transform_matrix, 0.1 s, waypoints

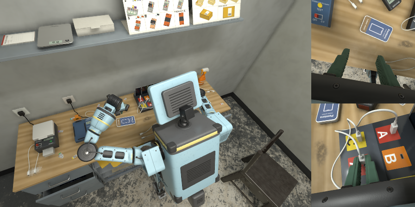R 627 -14 874, 1 72 -69, 100 -2 0, 10. L 434 339 1102, 25 0 -97, 0 -100 0, 55. Base. Camera -227 400 2036, 54 -30 -78, -41 -91 6
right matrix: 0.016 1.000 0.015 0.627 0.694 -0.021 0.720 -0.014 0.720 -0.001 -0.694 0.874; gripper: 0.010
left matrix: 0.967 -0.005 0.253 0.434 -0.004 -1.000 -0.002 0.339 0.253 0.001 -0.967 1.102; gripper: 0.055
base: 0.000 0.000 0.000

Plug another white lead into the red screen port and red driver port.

right matrix: 0.016 1.000 0.015 0.627 0.694 -0.022 0.720 -0.016 0.720 -0.001 -0.694 0.872; gripper: 0.000
left matrix: 0.967 -0.005 0.253 0.433 -0.004 -1.000 -0.003 0.339 0.253 0.002 -0.967 1.101
